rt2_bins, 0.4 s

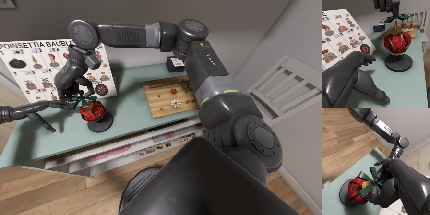R 488 -30 981, 0 1 -100, 16 99 1, 12, tips 18 26 108, 18 64 110, 6 44 68, -10 41 61, -21 40 55. L 563 85 861, -37 -39 -84, -31 91 -29, 96, tips 15 12 123, 21 -106 124, 4 -106 125, -13 -107 122, -28 -104 102. Base. Head -43 49. Camera 101 -53 1308, 40 -44 -80, -67 -74 7

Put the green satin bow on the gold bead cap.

0 128 127 125 129 127 124 255 128 128 128 128 128 128 128 128 128 128 128 128 128 128 128 128 128 128 128 128 128 0 128 128 128 128 128 128 128 128 128 128 128 128 128 128 128 128 128 128 128 128
